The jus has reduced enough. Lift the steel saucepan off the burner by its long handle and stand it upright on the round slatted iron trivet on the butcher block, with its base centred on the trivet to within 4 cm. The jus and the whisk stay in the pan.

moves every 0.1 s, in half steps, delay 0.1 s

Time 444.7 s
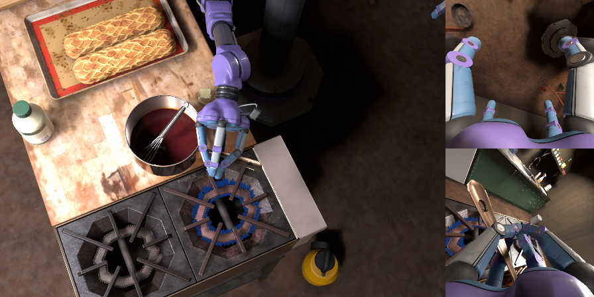C569 R506819357484525404401498516000t500494677i506506679m492505680r486492683 L690811472500600500400500490196t500610679i610500679m500390679r390500679

R466522530
R482526517
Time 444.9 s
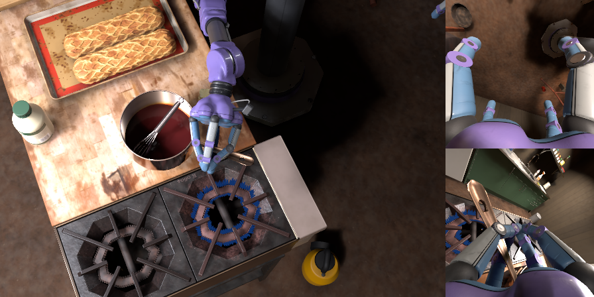C569 R501822361483525405401499517000t500494677i506506679m492505680r486492683 L690811472500600500400500490196t500610679i610500679m500390679r390500679

R496530505
R503526498
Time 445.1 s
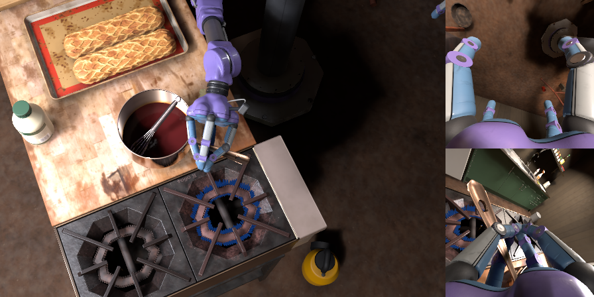C569 R500825362483525405402498517000t500494677i506506679m492505680r486492683 L690811472500600500400500490196t500610679i610500679m500390679r390500679

R503522501
R497512504510500506500
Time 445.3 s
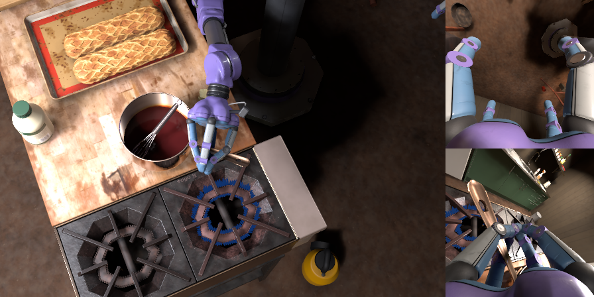C569 R500828362483525405402499517000t500494677i506506679m492505680r485492683 L690811472500600500400500490196t500610679i610500679m500390679r390500679

R496510505505500497500
R493508504501502490500
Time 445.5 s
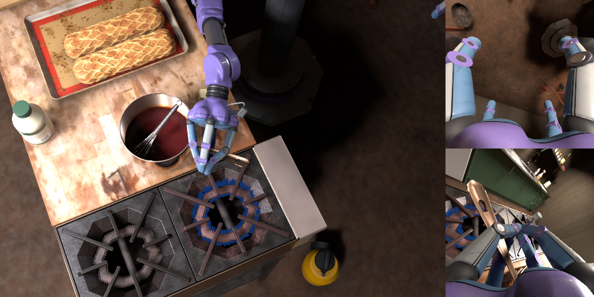C569 R500829362484524404402502517000t500494677i506506679m492505680r486492682 L690811472500600500400500491196t500610679i610500679m500390679r390500679

R495510503499502487500
R497508502501500493500
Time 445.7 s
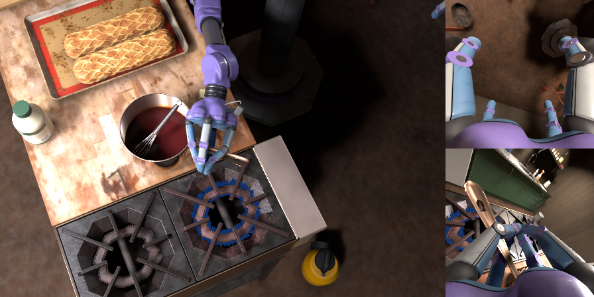C569 R499830363484523404402509518000t500494677i506506679m492505680r487492683 L690811472500600500400500490196t500610679i610500679m500390679r390500679

hold
Rr554508456
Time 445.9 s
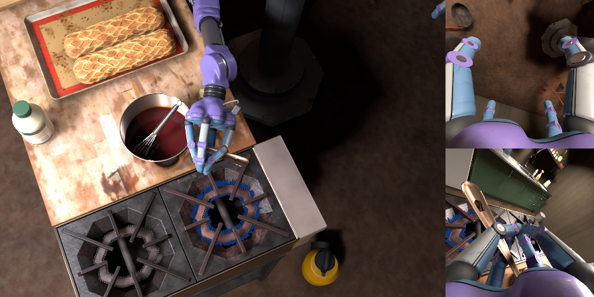C569 R499830363485522404402512518000t500494677i506506679m492505680r487492683 L690811472500600500400500490196t500610679i610500679m500390679r390500679

hold
hold
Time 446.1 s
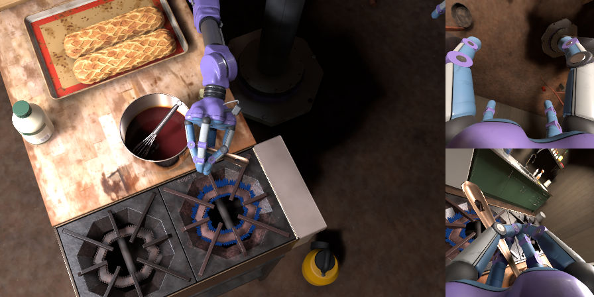C569 R499830363485522404402511518000t500494677i506506679m492505680r487492683 L690811472500600500400500490196t500610679i610500679m500390679r390500679

R500504500488502475500t500524481i460495466m505459465r550506461
R502500499486506462500t500496496i492496490m505491489r519505485
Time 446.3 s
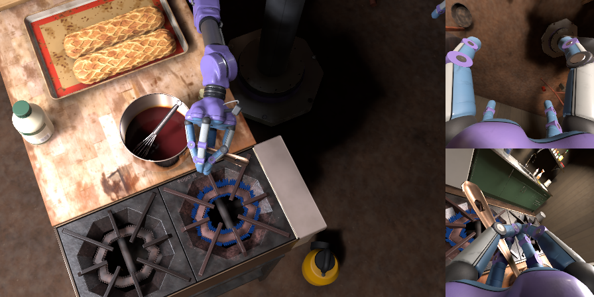C569 R499830363485522404402513518000t500494677i506506679m492505680r487492683 L690811472500600500400500491196t500610679i610500679m500390679r390500679

R504492500490508466500t500459504i534496502m504532501r478505498
R508488498494508473500t500434503i570496502m505566503r444508498
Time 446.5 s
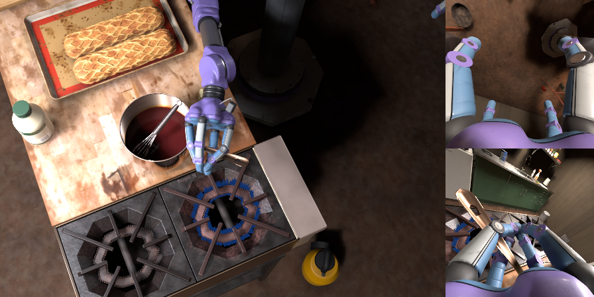C569 R499830363486519403406529519000t500491675i508505678m492505677r486490682 L690811472500600500400500491196t500610679i610500679m500390679r390500679

R508492498495506475500t500443503i559496502m504566503r447507500
R507492501496504481500t500470498i539497498m504543498r457504498
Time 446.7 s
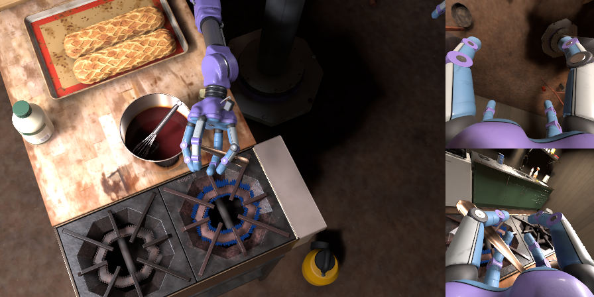C569 R500829363485518403410538521084t500442681i550502682m496546682r455497682 L690811472500600500400500490196t500610679i610500679m500390679r390500679

R506492519499502489500m503518497
R506492540499500498500
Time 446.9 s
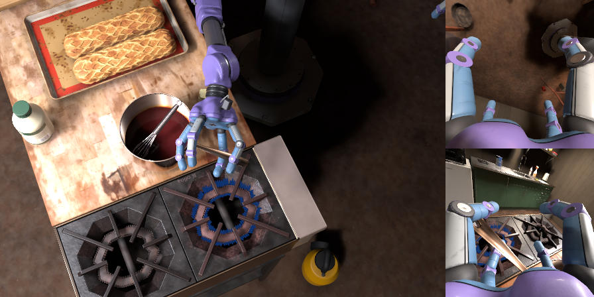C569 R501828363485518403413544522124t500427679i570500680m499571680r431499680 L690811472500600500400500491196t500610679i610500679m500390679r390500679

R512494558
R515496565
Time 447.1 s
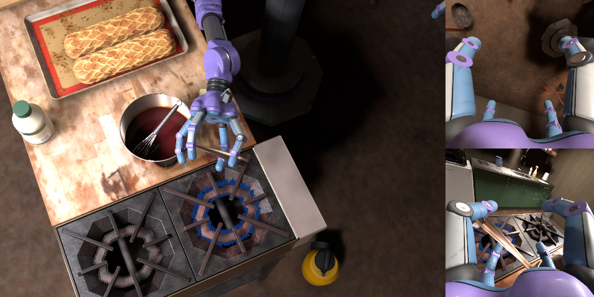C569 R501827368485518403413544521129t500426679i574500679m500574679r426500679 L690811472500600500400500491196t500610679i610500679m500390679r390500679

R518494570501500502500
R517488571
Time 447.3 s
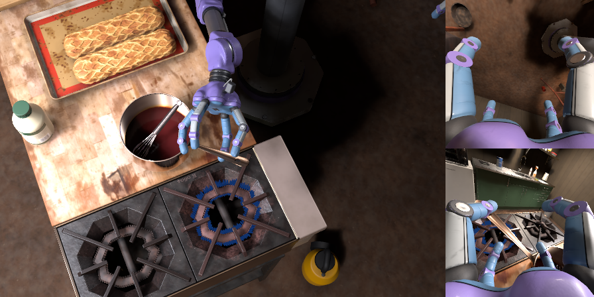C569 R503827375485518403413544521129t500426679i574500679m500574679r425500679 L690811472500600500400500490196t500610679i610500679m500390679r390500679

R513478568
R511466565
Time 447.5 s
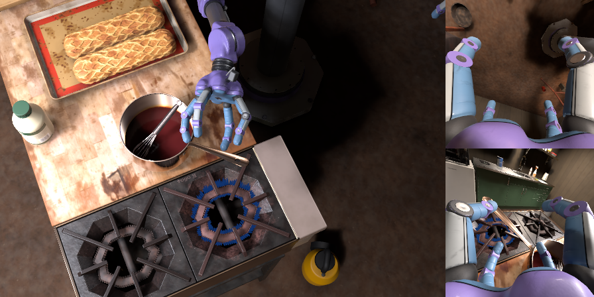C569 R505825383485518403412543522129t500426679i574500679m500574679r425500679 L690811472500600500400500490196t500610679i610500679m500390679r390500679

R510456559
R509450550
